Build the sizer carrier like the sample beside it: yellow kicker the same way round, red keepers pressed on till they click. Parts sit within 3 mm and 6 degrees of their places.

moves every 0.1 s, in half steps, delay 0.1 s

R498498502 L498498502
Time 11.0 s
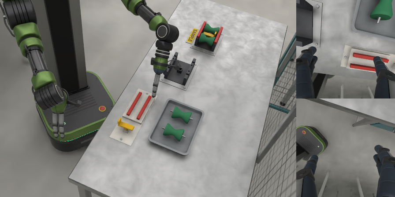C552 R439770430503600497496497400126t500425646i512574647m488574647e401691489 L535770486502600496472496404126t500575645i512426647m488426647e487707575

L506486513499498494500
L520468531498496486500
L534450555496494476500
L548440577496492466500
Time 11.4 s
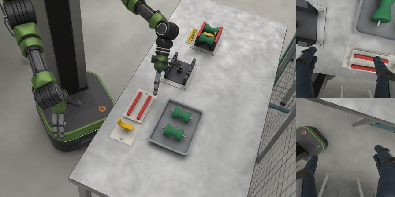C552 R439770430502600497496497400126t500425646i512574647m488574647e401690489 L537768489507600495473497404126t500575645i512426647m488426647e486707577

L554440588495490458500
L557446589496490454500
L554452588495488452500
L554458584495488452500
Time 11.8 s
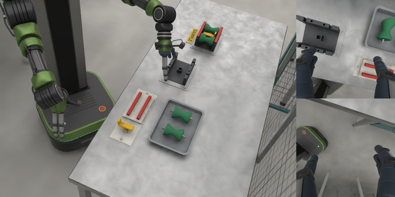C552 R439770430503600497496497400126t500425646i512574647m488574647e401690489 L547758503531595492478499402126t500575645i512426647m488426647e478710588

L556462584495488452500
L558464585495488452500
L561466591494488452500
L564470596494490452500
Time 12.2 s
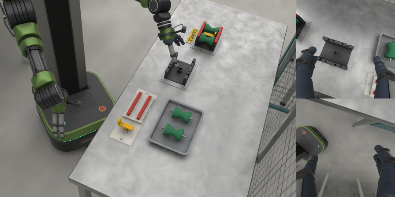C552 R439770430503600497496497400126t500425646i512574647m488574647e401690489 L558751517556582492485501401126t500575645i512426647m488426647e469711599

L561480593495490458500
L553496582498492466500
L537504558498494476500
L520508533
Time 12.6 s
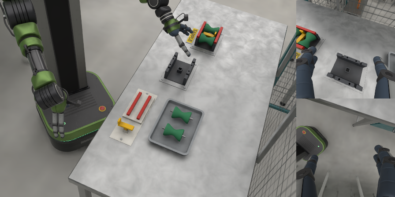C552 R439770430503600497496497400126t500425646i512574647m488574647e401690489 L569748532574567493490500400126t500575645i512426647m488426647e461710605

hold
hold
hold
hold
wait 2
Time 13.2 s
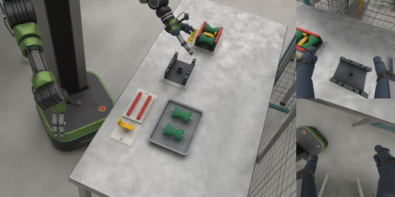C552 R439770430502600497496497400126t500425646i512574647m488574647e401690489 L571749534576564493491500400126t500575645i512426647m488426647e459710606

L496496503
hold
hold
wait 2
B502497502
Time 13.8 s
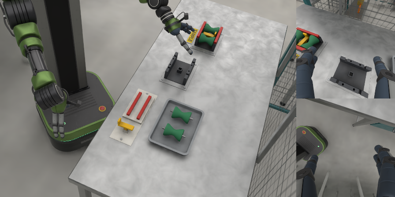C552 R439770430502600497496497400126t500425646i512574647m488574647e401690489 L570748534576564493491500400126t500575645i512426647m488426647e459710606

B507489506
B514478512
B521467518
B527458523
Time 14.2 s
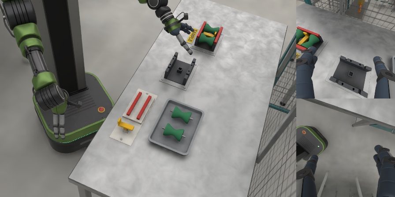C552 R440770428502600497497497400126t500425646i512574647m488574647e400690484 L570749534576564494493499400126t500575645i512426647m488426647e456710602

B532451526
B535446529
L500500500 B536444531
B536445531
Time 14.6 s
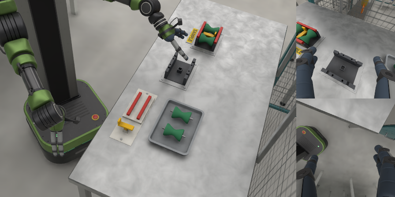C552 R441770408503600498505497400126t500425646i512574647m488574647e398690463 L562748523577564500500500400126t500575645i512426647m488426647e445710584

B534448529
B531453526
B526460522
B520469517
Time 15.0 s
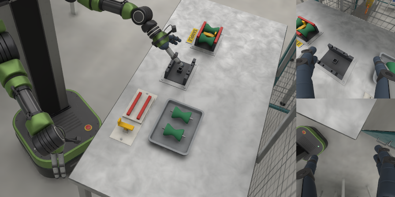C552 R445770387503600498513498401126t500425646i512574647m488574647e396690439 L556748512576564507509500400126t500575645i512426647m488426647e433710564

B513479512
B506490506
hold
hold
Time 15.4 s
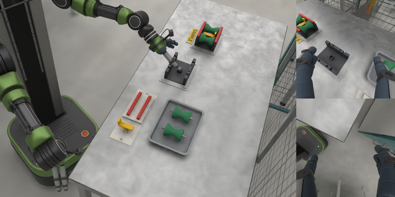C552 R447771377503600498517498401126t500425646i512574647m488574647e397691428 L553748507576564510513500401126t500575645i512426647m488426647e429710554

hold
hold
hold
hold
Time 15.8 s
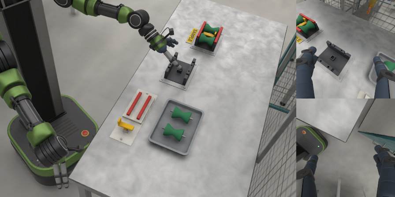C552 R447770380503600498517497401126t500425646i512574647m488574647e397690428 L554748509576564509513500401126t500575645i512426647m488426647e429710555

hold
hold
hold
hold
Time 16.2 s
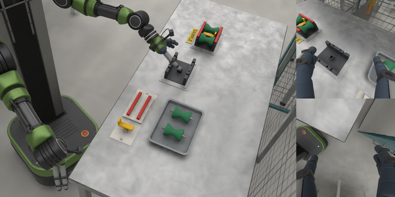C552 R447770378503600498517497401126t500425646i512574647m488574647e397690428 L553748508576564510512500401126t500575645i512426647m488426647e429710554

hold
hold
L484492478501502506500t500493500i500507500m500507500
L465488453502506512500t500488500i500512500m500512500
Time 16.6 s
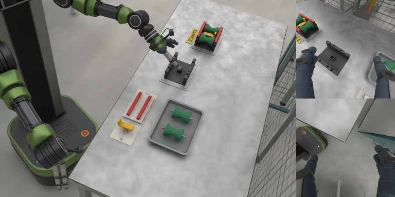C552 R447770379503600498517497401126t500425646i512574647m488574647e397690428 L553748508576564509513500401126t500575645i512426647m488426647e429710554

L446492424502512520500t500488500i500512500m500512500
L435502408503516526500t500489500i500511500m500511500
L427514397504518532500t500489500i500511500m500511500
L426520393504520536500t500489500i500511500m500511500
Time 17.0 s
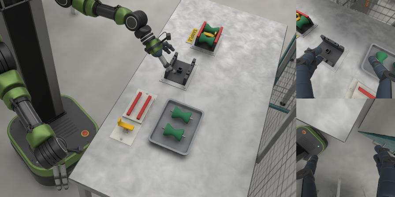C552 R447770379503600498517497401126t500425646i512574647m488574647e397690428 L546748497570571506507502400105t500562646i512440647m488440647e431710555

L428524395503522540500t500489500i500511500m500511500
L431528397503522542500t500497500i500502500m500502500
L431530401503524542500t500484499i500512500m500512500
L431532401503524542500t500499500i500501500m500501500
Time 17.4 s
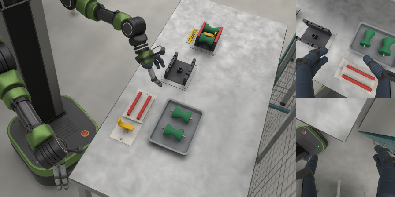C552 R447770379503600498517497401126t500425646i512574647m488574647e397690428 L533752479553585502494506400082t500550646i512451647m488451647e438711552

L432534402503524542500t500485498i500513499m500513499
L431534401503522542500t500503500i500499500m500499500
L433538398505522540500
L433540398505522540500
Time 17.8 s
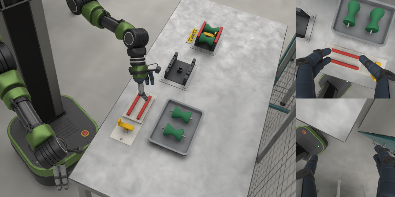C552 R447770379503600498517497401126t500425646i512574647m488574647e397690428 L520759462531595499479505402063t500539645i512460647m488460647e448711543

L433544398503522538500
L434546404502518534500
L442546417501514526500
L454540437502510520500
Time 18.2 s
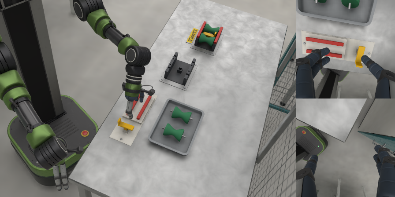C552 R447770379503600498517497401126t500425646i512574647m488574647e397690428 L508766444509600499466503406073t500546646i512455647m488455647e456708530

L471526463500506512500
L485512484
hold
hold
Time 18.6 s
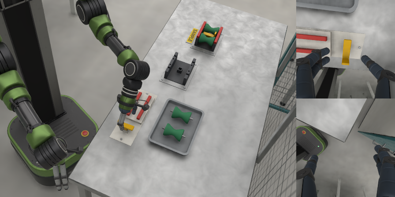C552 R447770378503600498517497401126t500425646i512574647m488574647e397691428 L502772436500600501462501408073t500546646i512455647m488455647e460706523

hold
hold
hold
L502498502
hold
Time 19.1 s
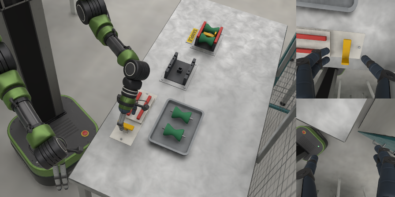C552 R447770379503600498517497401126t500425646i512574647m488574647e397690428 L502772436500600500462500408073t500546646i512455647m488455647e460706523

hold
hold
L498520500500502500500t500496500i500504500m500504500
L496538501t500488500i500511500m500511500
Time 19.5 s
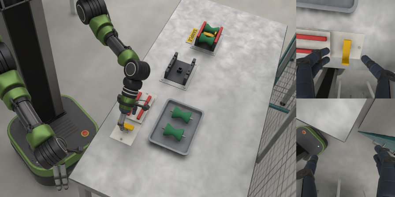C552 R447770379503600498517497401126t500425646i512574647m488574647e397690428 L502772436500600500462500408073t500546646i512455647m488455647e460706523

L496552501i500511500m500511500
L498548500t500488500i500512500m500512500
L498536500t500488500i500512500m500512500
L498524502t500488500i500513500m500513500
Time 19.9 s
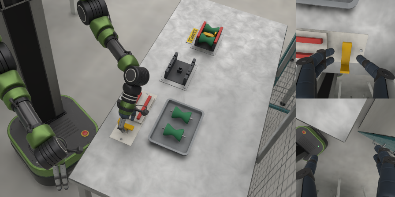C552 R447770379503600498517497401126t500425646i512574647m488574647e397690428 L502780435500600500461500408048t500532646i512468647m488468647e461705522

L498512502t500487500i500513500m500513500
Lt500497499i500502499m500502499
Lt500492498i500506498m500506498
Lt500496500i500505500m500505500
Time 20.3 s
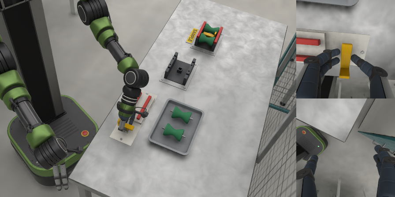C552 R447770379503600498517497401126t500425646i512574647m488574647e397691428 L502783435500600500461500408025t500521645i512479647m488479647e461705521

Li500504500m500504500
Lt500500501i500499500m500499500
Lt500491496i500505498m500505498
Lt500484492i500511496m500511496
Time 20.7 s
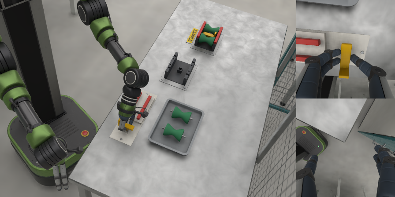C552 R447770379503600498517497401126t500425646i512574647m488574647e397690428 L502783435500600500461500408020t500518646i512481646m488481646e461705521

Lt500480490i500515494m500515494
L498488502t500483492i500516494m500516494
L498468502i500517494m500517494
L500450502
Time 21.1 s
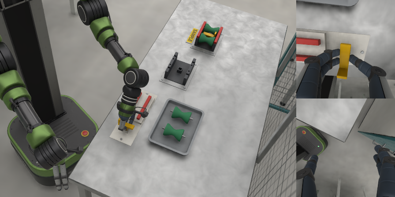C552 R447770379503600498517497401126t500425646i512574647m488574647e397690428 L502782435500600500461500408016t500515644i512481646m488481646e461705521

L501438504500502498500
L504440513498508488500
L516450532495520474500
L528466552495532458500
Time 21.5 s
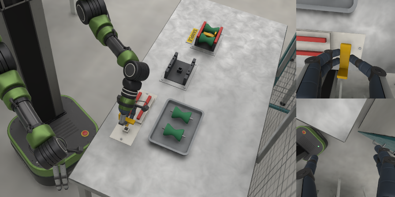C552 R447770379503600498517497401126t500425646i512574647m488574647e397691428 L503772436503600499459501409016t500515644i512482646m488482646e460706523

L537478569494542446500
L540486576497550438500
L543490580503556437500
L542494578511558437500
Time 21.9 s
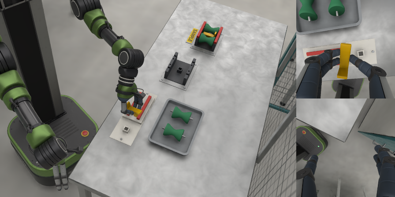C552 R447770379503600498517497401126t500425646i512574647m488574647e397691428 L510769447533594491439514422016t500515644i512482646m488482646e452709535

L544496575518560440500
L541498572522562443500
L541498572527562446500
L541498572530562450500
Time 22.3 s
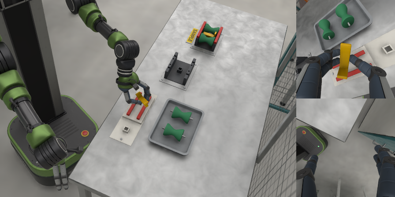C552 R447770379503600498517497401126t500425646i512574647m488574647e397690428 L518768459559578482426544450016t500515644i512482646m488482646e445711545

L541500572534564451500
L543500572537564455500
L543500572539566458500
L545500571542564462500
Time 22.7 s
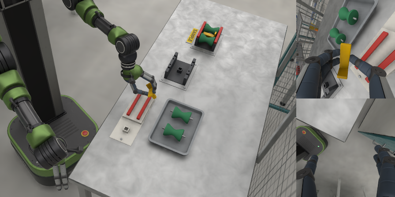C552 R447770379503600498517497401126t500425646i512574647m488574647e397690428 L526767471571564470431571489016t500515644i512482646m488482646e440711552

L543500572547564465500
L545500571550564471500
L545500571552566474500
L548500573553564480500
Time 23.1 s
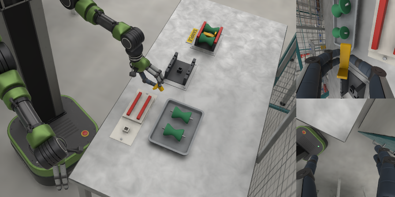C552 R447770379503600498517497401126t500425646i512574647m488574647e397690428 L535767483569559459451581533016t500515644i512482646m488482646e437711553

L548502575556564484500
L550500574557564490500
L550500574560564493500
L552500574561562499500
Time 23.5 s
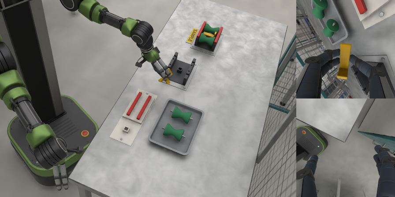C552 R447770379503600498517497401126t500425646i512574647m488574647e397690428 L543768495558567454479567572016t500515644i512482646m488482646e438711551

L552502576562560505500
L554504576561558511500
L555504578560556520500
L556506577560554528500
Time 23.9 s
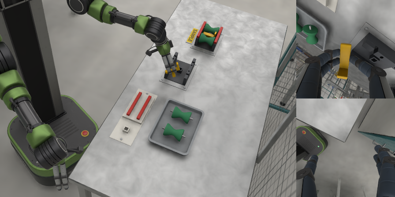C552 R447770379503600498517497401126t500425646i512574647m488574647e397690428 L552769508541584463508536593016t500515644i512482646m488482646e447711547

L556508577557550535500
L553512572551544538500
L546516565545536537500t500484494
L533514549534524529500
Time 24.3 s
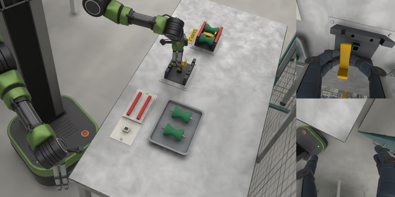C552 R447770379503600498517497401126t500425646i512574647m488574647e397690428 L562772521515598485532509594016t500515644i512482646m488482646e464708541

L517508527519514515500
hold
hold
L496498501
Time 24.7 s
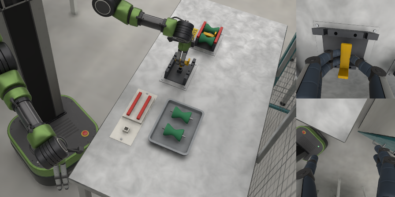C552 R447770379503600498517497401126t500425646i512574647m488574647e397691428 L565773526504600496540502592016t500516644i512483646m488483646e474705539

hold
hold
hold
L498500498
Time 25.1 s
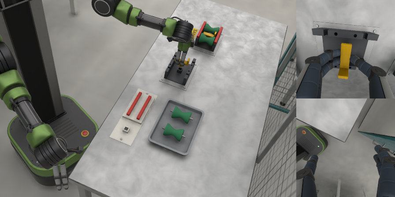C552 R447770379503600498517497401126t500425646i512574647m488574647e397690428 L565773526505600496539502592016t500516644i512483646m488483646e474705539

hold
hold
hold
L496508499494500503500
L495518497489500504500
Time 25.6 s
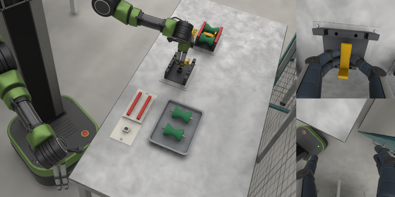C552 R447770379503600498517497401126t500425646i512574647m488574647e397690428 L565774526505600496539502592016t500516644i512483646m488483646e474705539

L496522499489498504500
L496520499
L498516500
L498514500
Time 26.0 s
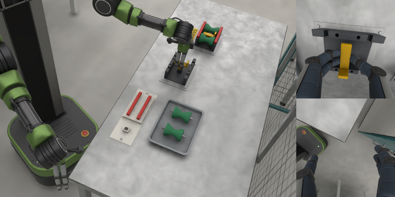C552 R447770379503600498517497401126t500425646i512574647m488574647e397690428 L565777526502600491539507592016t500516644i512483646m488483646e474705539

L498508500
hold
hold
hold
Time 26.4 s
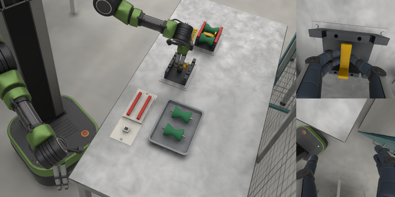C552 R447770379503600498517497401126t500425646i512574647m488574647e397690428 L565779526503600491539508592016t500516644i512483646m488483646e475705539

hold
hold
hold
L496496501
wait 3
L498506500
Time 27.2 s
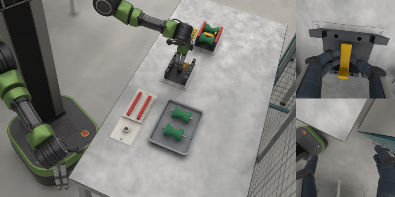C552 R447770379503600498517497401126t500425646i512574647m488574647e397690428 L564779526503600491539508592016t500516644i512483646m488483646e475705539

L498512500
L498514500
L498512500
hold
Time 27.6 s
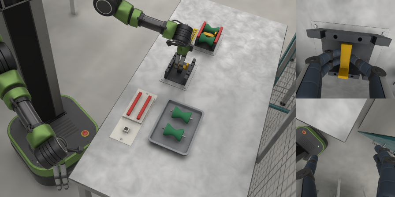C552 R447770379503600498517497401126t500425646i512574647m488574647e397690428 L565781526503600491539508592016t500516644i512483646m488483646e475704539

hold
hold
L496498501500502500500t500487495i500512495m500512495
L496498501500504498500t500496499i500504499m500504499
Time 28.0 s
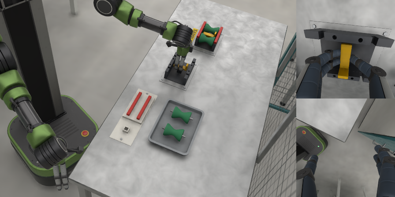C552 R447770379503600498517497401126t500425646i512574647m488574647e397690428 L565782526503600491539508592016t500516644i512483646m488483646e476704539

Lt500501500i500499500m500499500
Lt500502500i500498500m500498500
Lt500503500i500497500m500497500
L498496502t500504500i500496500m500496500
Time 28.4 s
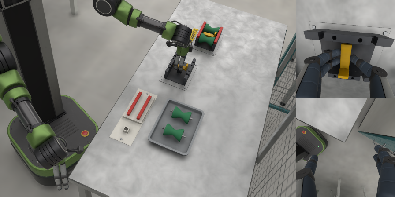C552 R447770379503600498517497401126t500425646i512574647m488574647e397690428 L564782526503600491540507591021t500519645i512481646m488481646e475705539

L498480500t500514500i500488500m500488500
L498460500t500521500i500481500m500480500
L497444496493496495500t500522500i500479500m500478500
L494440489485490486500
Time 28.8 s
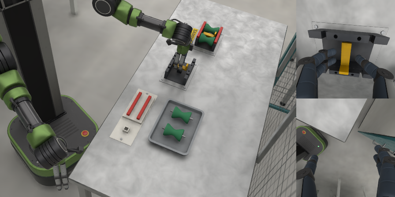C552 R447770379503600498517497401126t500425646i512574647m488574647e397690428 L565778526503599490540507591051t500535645i512467646m488467646e474705539

L489446472473482472500t500508500i500491500
L485454452461474462500m500497500
L484464432448466459500
L482470422440460462500
